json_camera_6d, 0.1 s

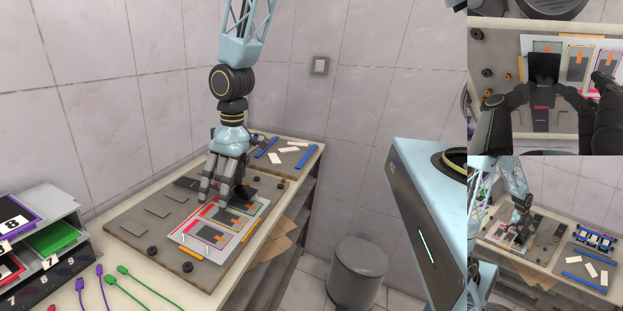R -3 77 675, 0 90 43, -52 37 -77, 33, tips 0 -29 176, 30 94 176, 0 27 178, -30 98 175. Camera 447, 1 -90 -43
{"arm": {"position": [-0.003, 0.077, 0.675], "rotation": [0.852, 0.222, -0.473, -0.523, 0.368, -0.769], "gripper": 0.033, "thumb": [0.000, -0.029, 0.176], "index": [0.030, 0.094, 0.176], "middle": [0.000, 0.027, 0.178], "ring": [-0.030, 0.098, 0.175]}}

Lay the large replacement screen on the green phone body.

{"arm": {"position": [0.000, 0.093, 0.673], "rotation": [0.850, 0.224, -0.476, -0.526, 0.365, -0.768], "gripper": 0.018, "thumb": [0.000, -0.021, 0.173], "index": [0.030, 0.094, 0.176], "middle": [0.000, 0.014, 0.174], "ring": [-0.030, 0.098, 0.175]}}
